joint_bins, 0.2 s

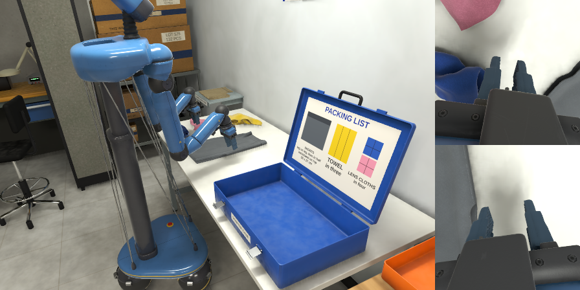R joints -12 0 121 -3 -109 3, 450 -148 99, 22 0 -98, 13 -99 3, 45. L joints 18 2 120 -1 -112 -5, 433 334 96, 15 6 -99, 24 -97 -2, 21. Torso joints 681. Base. Camera -266 -1517 850, 37 82 -43, 89 -45 -7

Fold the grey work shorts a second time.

125 138 118 126 129 110 115 111 136 120 125 132 120 65 128 128 128 128
